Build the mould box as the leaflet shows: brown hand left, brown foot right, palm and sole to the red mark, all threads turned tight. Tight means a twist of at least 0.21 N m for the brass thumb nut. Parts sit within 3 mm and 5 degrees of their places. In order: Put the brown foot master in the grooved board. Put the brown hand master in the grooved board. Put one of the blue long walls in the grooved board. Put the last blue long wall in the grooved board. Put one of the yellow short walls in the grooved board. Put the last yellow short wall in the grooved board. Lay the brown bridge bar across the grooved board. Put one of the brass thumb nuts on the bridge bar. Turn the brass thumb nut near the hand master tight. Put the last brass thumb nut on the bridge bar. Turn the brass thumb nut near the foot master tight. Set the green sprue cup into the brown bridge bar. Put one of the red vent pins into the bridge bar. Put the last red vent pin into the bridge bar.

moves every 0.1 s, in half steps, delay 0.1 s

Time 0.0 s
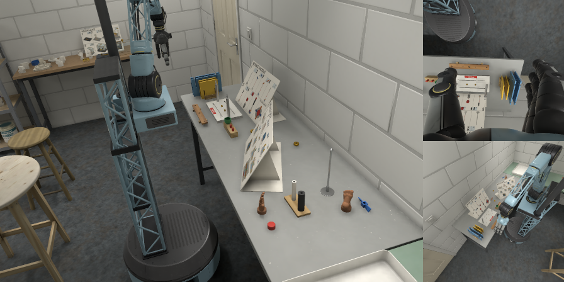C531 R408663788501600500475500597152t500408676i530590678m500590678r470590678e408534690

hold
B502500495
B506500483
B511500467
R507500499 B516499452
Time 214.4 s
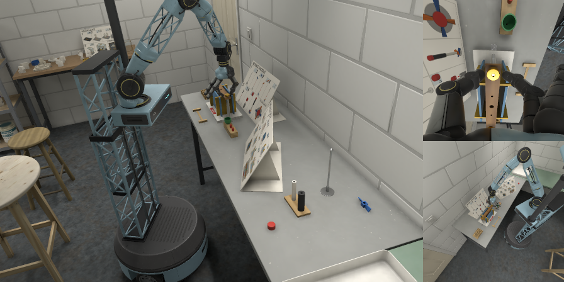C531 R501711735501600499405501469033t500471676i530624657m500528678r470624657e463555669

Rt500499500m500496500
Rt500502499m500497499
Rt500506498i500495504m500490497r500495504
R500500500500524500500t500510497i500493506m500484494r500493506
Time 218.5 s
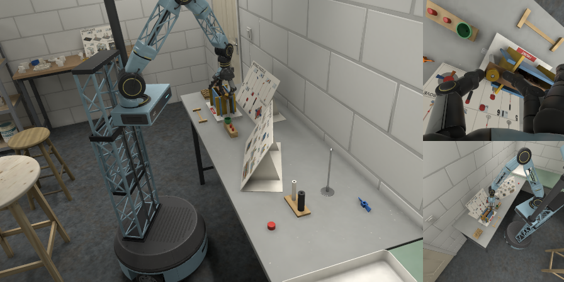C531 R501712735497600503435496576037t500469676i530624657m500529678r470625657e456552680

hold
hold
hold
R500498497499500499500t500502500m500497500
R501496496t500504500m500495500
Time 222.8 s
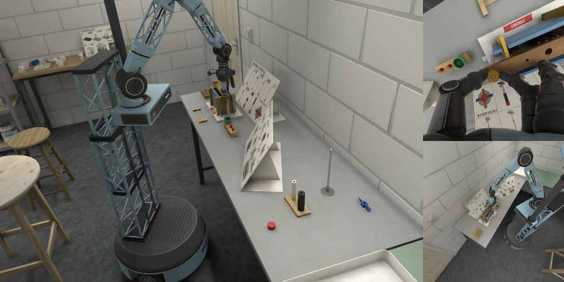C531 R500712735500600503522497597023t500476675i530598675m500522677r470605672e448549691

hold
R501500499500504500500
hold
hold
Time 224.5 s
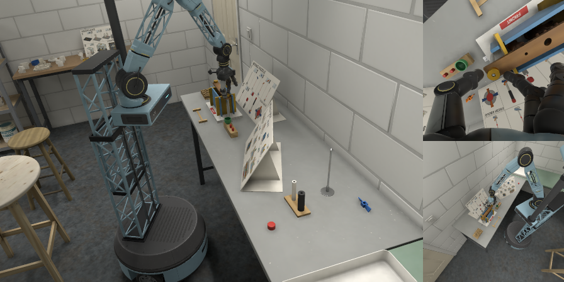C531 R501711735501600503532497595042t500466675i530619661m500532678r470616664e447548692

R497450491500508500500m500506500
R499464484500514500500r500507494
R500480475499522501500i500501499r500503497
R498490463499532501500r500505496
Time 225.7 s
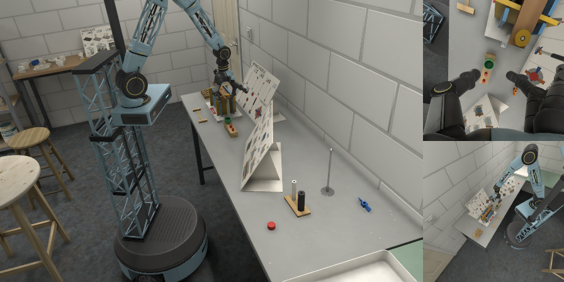C531 R499710712500600501589500546055t500460676i530625657m500538678r470625657e441543688

R496568465499530499500
R497578472499524499500
R499568484500514500500
R500546494500506500500
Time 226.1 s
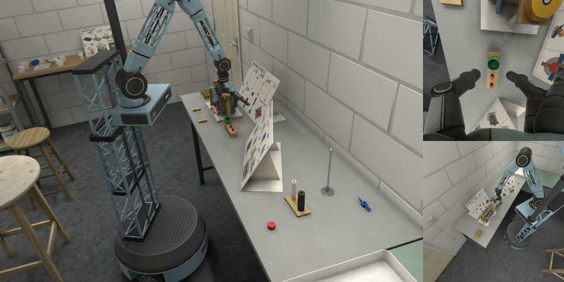C531 R498725705500600500596500527055t500460675i530625657m500538678r470625657e450550691

R500520497
hold
hold
hold
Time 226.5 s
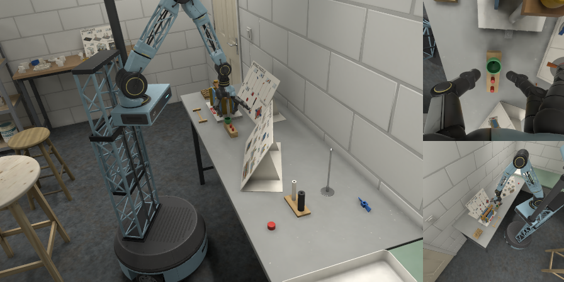C531 R498729705500600500597500526055t500460675i530625657m500538678r470625657e455554692

hold
hold
hold
R499516501
R499534504500498500500
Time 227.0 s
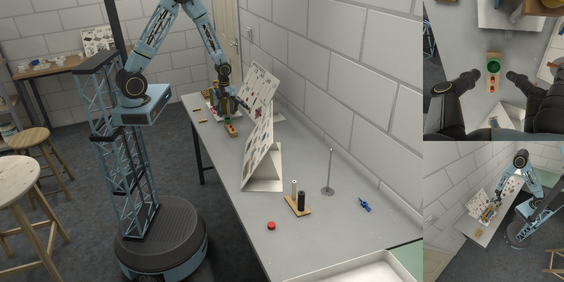C531 R498730705500600500597500526055t500460675i530625657m500538678r470625657e454554692

R500542503
R499540501t500501500m500499500
R497532500t500504500m500495500
R500524500
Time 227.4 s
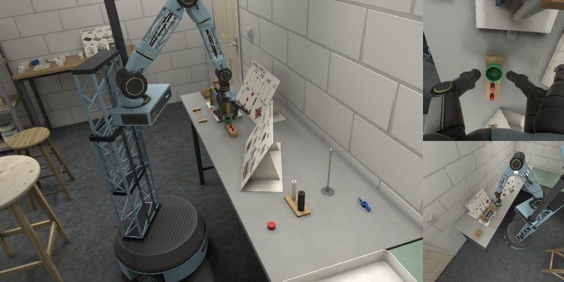C531 R498738705500600500596500527054t500460676i530625657m500538678r470625657e460560694

R500512500t500504500m500495500
Rt500504500m500495500
Rt500504500m500495500
Rt500504500m500495500
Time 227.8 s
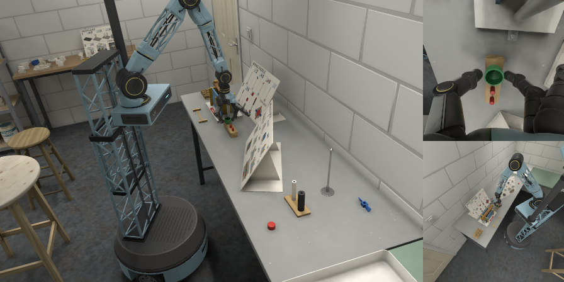C531 R498741705500600500596500527044t500465676i530625657m500532678r470625657e463562695

R501500499t500504500m500495500
Rt500504500m500495500
Rt500500501m500499500
Rt500503499i500497502m500494498r500497502
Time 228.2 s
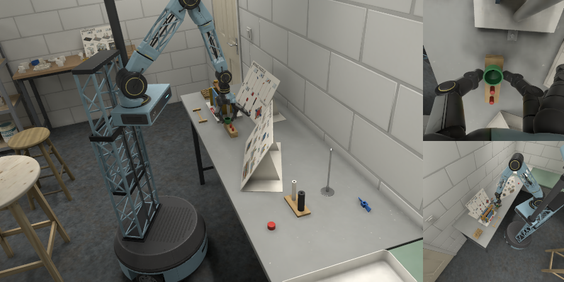C531 R498741705500600500596500527037t500468676i530625657m500528678r470625657e463562695

R499498499t500507498i500493506m500488496r500493506
R499488499t500510497i500493506m500485495r500493506
R500474500i500492506m500486496r500492506
R500462500i500492506m500486496r500492506
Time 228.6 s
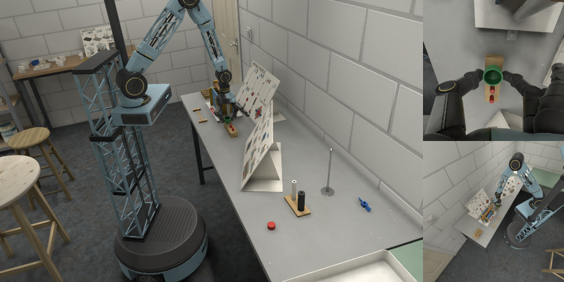C531 R498739705500600500596500527035t500469675i530618662m500527677r470618662e462561694

R499454501i500492506r500492506e463468500
R499430504i500492505r500492505
R498406513i500492505r500492505
R498390527i500492505r500492505
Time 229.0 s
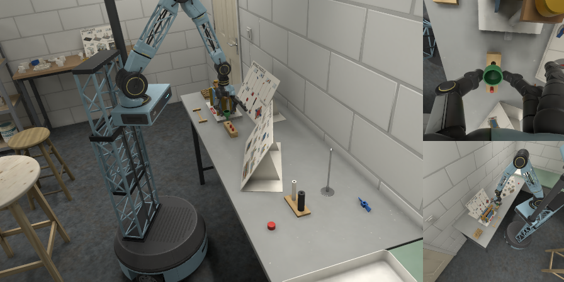C531 R498726706500600500596500527035t500469675i530608669m500527677r470608669e453553693

R495386547i500492505r500492505
R494392568i500491504r500491504
R492402583
R493416599i500495502r500496502
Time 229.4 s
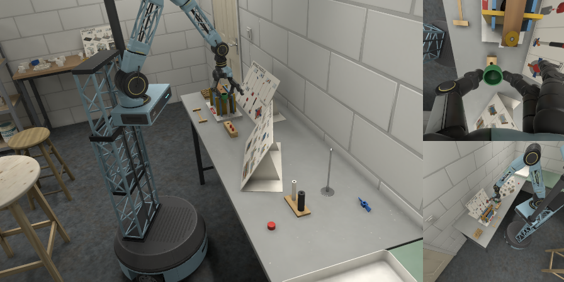C531 R497702717501600500596499527035t500469675i530598675m500527677r470598675e434541691

R490432610
R489448620r500498501
R489464623
R490486616
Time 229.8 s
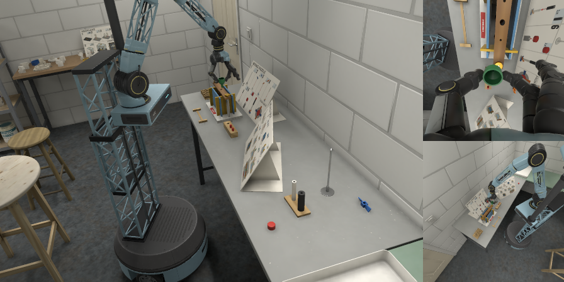C531 R495688742500600500596500527035t500469675i530595676m500527677r470595676e425538695

R491506605
R494518576501502501500e508526548
R495524547
R497534528
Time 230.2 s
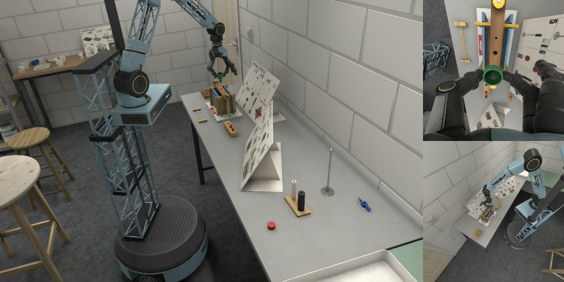C531 R493690762500600499597501526035t500469675i530595676m500527677r470594676e425543706

R498544521
R498548516
R499542507
R499524499
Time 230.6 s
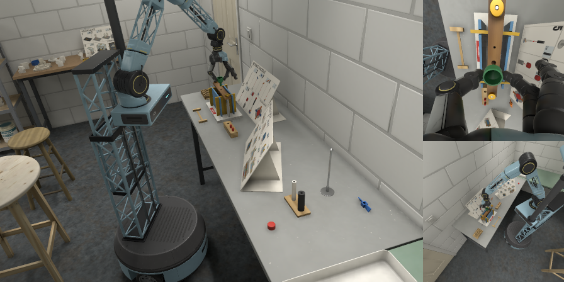C531 R493699766500600500597501526035t500469675i530595676m500527677r470594676e429548713

hold
hold
hold
hold
hold
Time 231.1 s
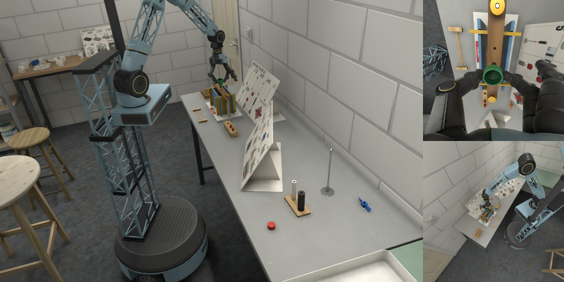C531 R493701766500600500597500526035t500469675i530595676m500527677r470594676e430550714

hold
R500502500
R501506501499500499500
R503510503
R501512501
R500512500
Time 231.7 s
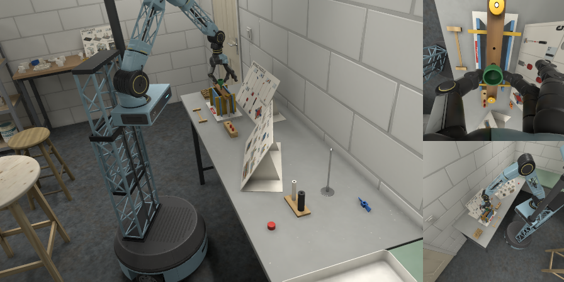C531 R493702766500600499597500526035t500469675i530595676m500527677r470594676e430550715

R500510500
R500510500
R500510500
R499512499
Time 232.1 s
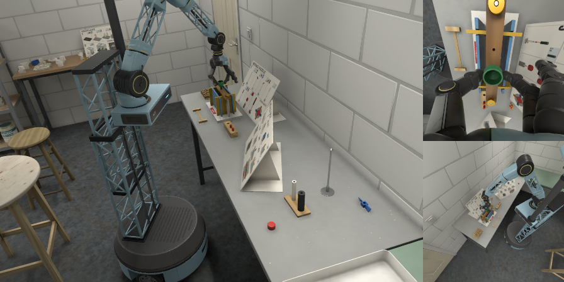C531 R493705766500600499597500526035t500469675i530595676m500527677r470594676e431552716

R499510499
R500510500
R500510500
R500512500
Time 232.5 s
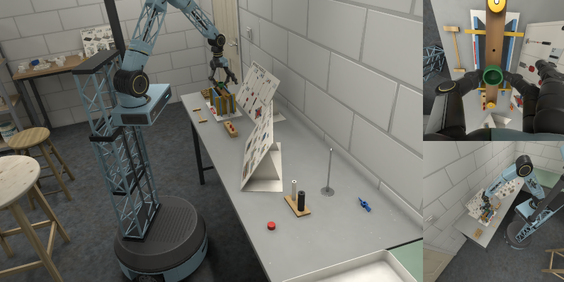C531 R493707766500600499597500526035t500469675i530595676m500527677r470594676e432553717

R500512497
R500510497
R500506500
hold
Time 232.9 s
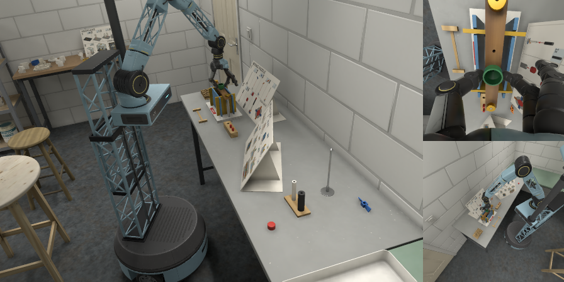C531 R493710766500600499597500526035t500469675i530595676m500527677r470594676e434554718

R500502500
hold
Rm500488497
Rt500504499m500494499
R500500500t500499500m500499500
Rm500501500
Rt500499500
R500500500499500501500t500499500m500501500
Rt500498500m500502500
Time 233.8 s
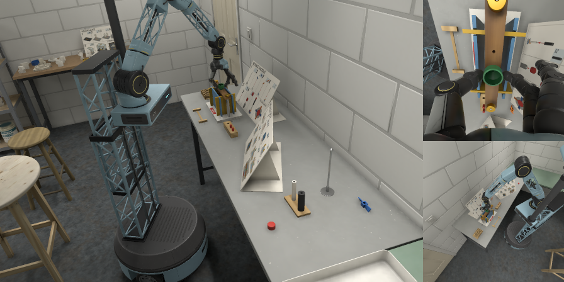C531 R493710766500600499597500526038t500467675i530595676m500529678r470594676e434554718

Rt500494500i500505497m500506500r500506497
Ri500516492m500506500r500516491
Rt500497500i500517491r500517491
R499498499t500500501i500524484m500499500r500525483
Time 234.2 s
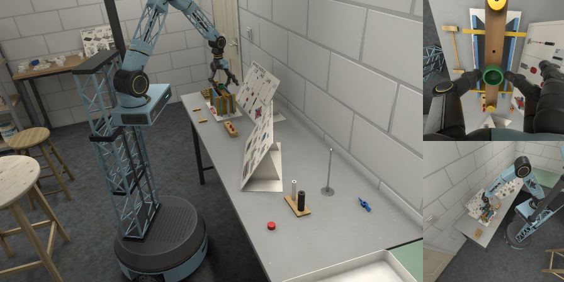C531 R493710766500600499597501526048t500462675i530605671m500534678r470604671e434554719

R499482499t500504500m500495500
R500460497t500508500i500511491m500491500r500511491
R500454494t500510500m500495500
R500466489t500505500m500495500
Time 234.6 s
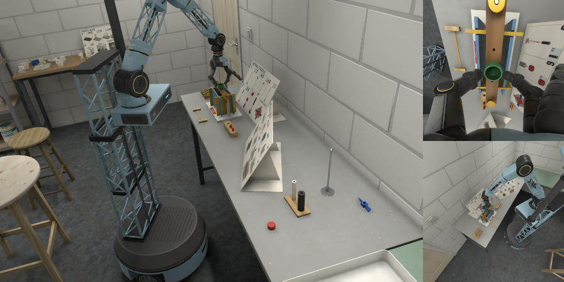C531 R493704766500600499597500526039t500467676i530624658m500529678r470624657e432552717

R503474475500500500500t500505500m500497500
R506476455t500502499i500501499m500496499r500499501
R511480428t500500501m500500501r500501500
R511492403t500500501m500499500
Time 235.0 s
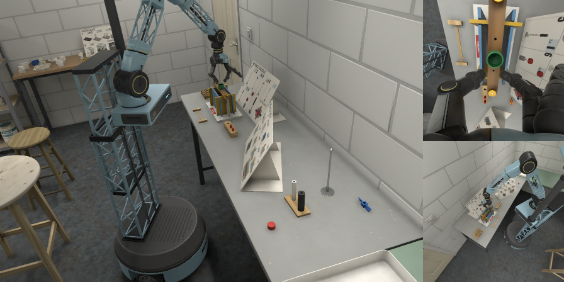C531 R494698759500600499597500526029t500472675i530623658m500525678r470624657e430548711

R514502388t500503500i500500499m500495499r500498502
R514512383500500500500t500502500i500502498m500499500r500499501
R515522381i500504497e515490458
R514530383i500503497e520496463
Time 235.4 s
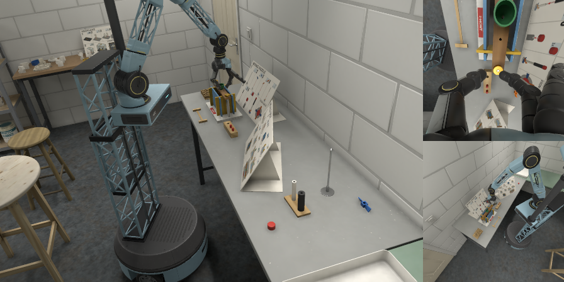C531 R497700734500600500596500526026t500473676i530621661m500523678r470624658e431543699

R514538386i500503497e530500465
R514544388500500500500
R512554393
R512562398
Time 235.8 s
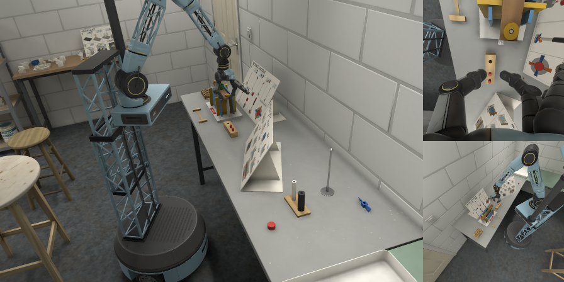C531 R500709710500600500596500526027t500473676i530624657m500524678r470624657e438543691

R509570418
R508570439
R505560462
R502544482
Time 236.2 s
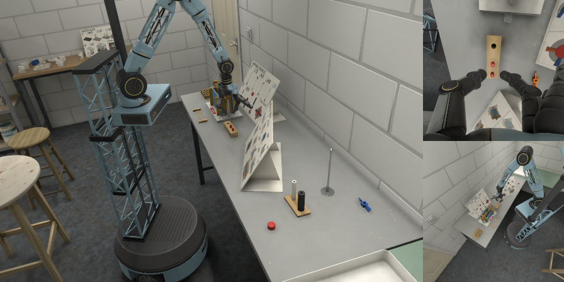C531 R502724693499600500596501526027t500473676i530625657m500524678r470624657e452549685

R500532492
R500528497
R499520499
hold
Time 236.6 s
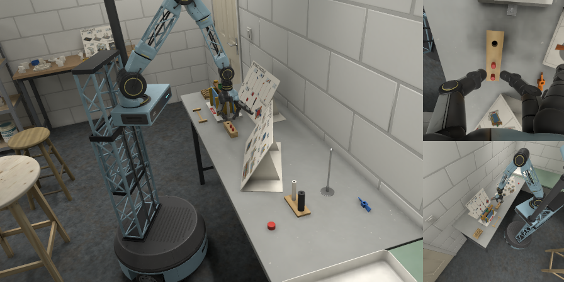C531 R502731692500600500596500526027t500473676i530625657m500524678r470624657e459555684

hold
hold
hold
hold
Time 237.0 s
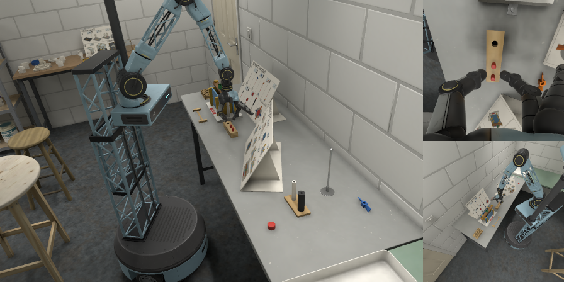C531 R502732692500600500596500526027t500473676i530625657m500524678r470624657e459555685

hold
R501520499
R503538500
R500540500
R500532500t500502500m500498500
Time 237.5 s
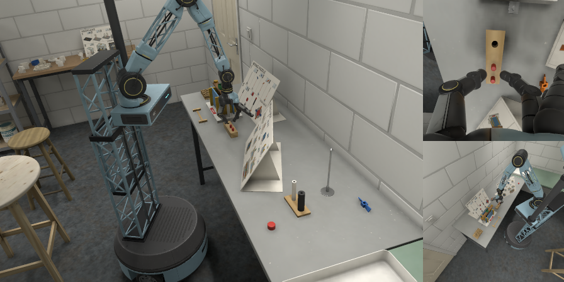C531 R502736692500600500596500526027t500473676i530625657m500524678r470624657e463558685

R499526499t500505500m500495500
R499524499t500505500m500495500
R500516500t500505500m500495500
Rt500505500m500495500
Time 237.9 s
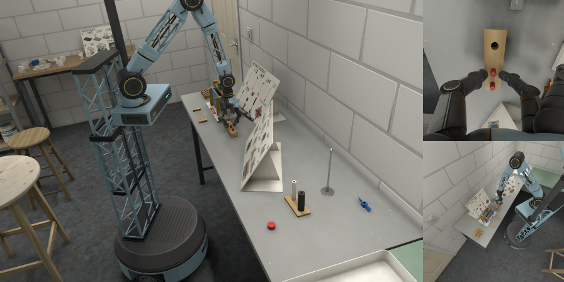C531 R502742692500600500596500526020t500477676i530625657m500520678r470624657e467563686

Rt500505500m500495500
Rt500505500m500495500
Rt500502500m500498500
Rt500504498i500498502m500493497r500499500
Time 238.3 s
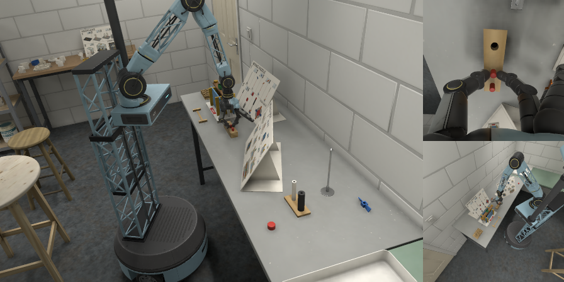C531 R502743692500600500596500526011t500481676i530625657m500516679r470624657e468563686

Rt500508496i500493506m500487494r500496504
Rt500511495m500482492r500493506
R499498499i500492506r500492506
R499486499t500511496i500492506r500492506
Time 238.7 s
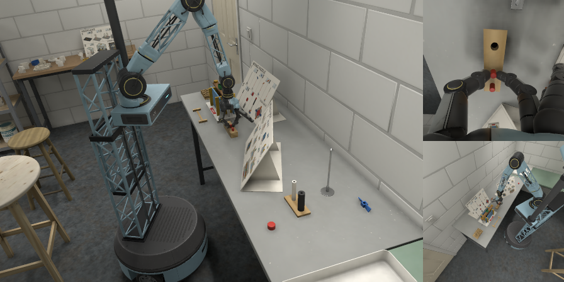C531 R502743692500600500596500526008t500483675i530620661m500515678r470621660e468563686

R500474500i500492506r500492506
R500466500i500492505r500492505
R500464500i500492505r500492505
R500458500t500510496i500492505r500492505
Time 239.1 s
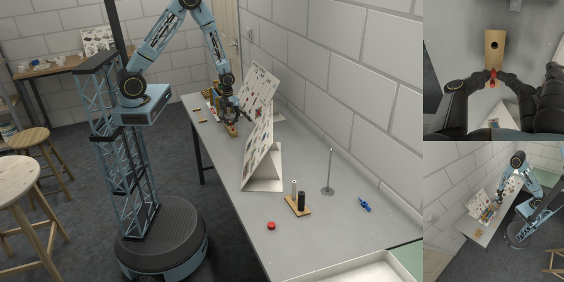C531 R502738692500600500596500526008t500483675i530610668m500514678r470611668e464560685

R500450500i500492505r500492505
R500452503i500492504r500492504
R498454510
R498438527500500500500
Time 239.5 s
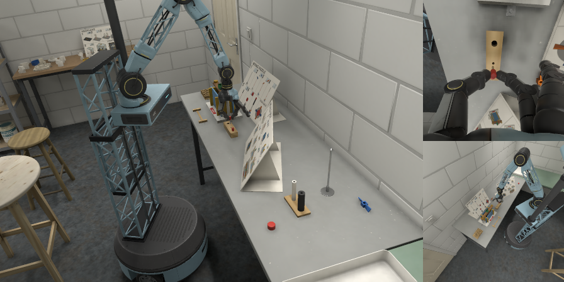C531 R502728692500600500597500526008t500483675i530601674m500514678r470601674e457553684

R497418545i500496501r500496501
R492408566
R492408586
R492416600
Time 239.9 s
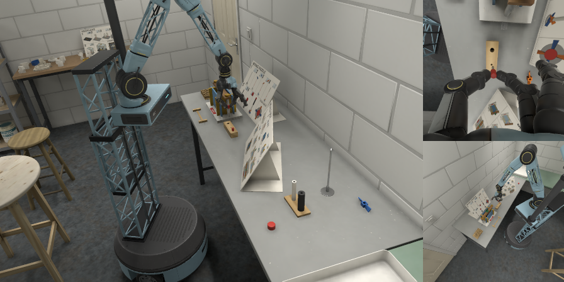C531 R501712701501600500597499526008t500483675i530595676m500514678r470595676e443544686

R490426607
R489436614e456490535
R489446617e467498538
R488462622e481508541
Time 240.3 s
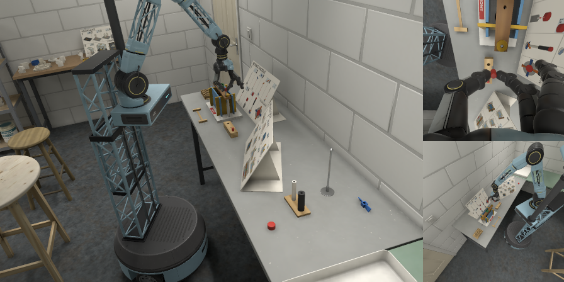C531 R499695724501600500597499526008t500483675i530594676m500514678r470594676e430539692

R488480616501500501500e491516545
R491502593
R495520566
R497530540
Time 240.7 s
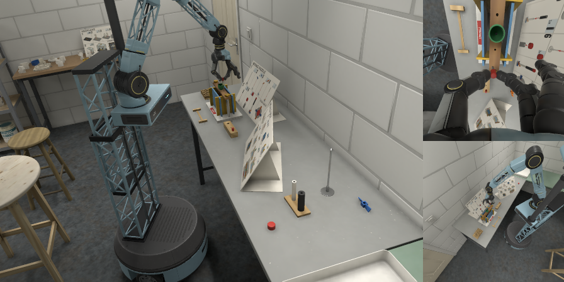C531 R497690749500600500597500526008t500483675i530594676m500514678r470594676e427542701

R497534520
R497538508
R500538503
R500526500
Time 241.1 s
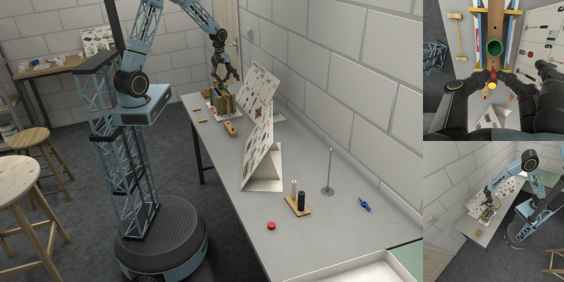C531 R496697755500600500597500526008t500483675i530594676m500514678r470594676e430546707

hold
hold
hold
hold
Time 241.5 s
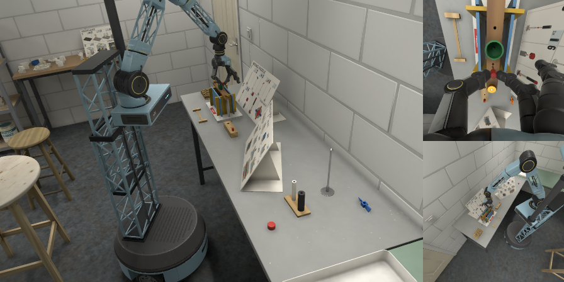C531 R496701755500600500597500526008t500483675i530594676m500514678r470594676e432547708

hold
hold
R500502500
R499506499500500497500
R499510499503500494500
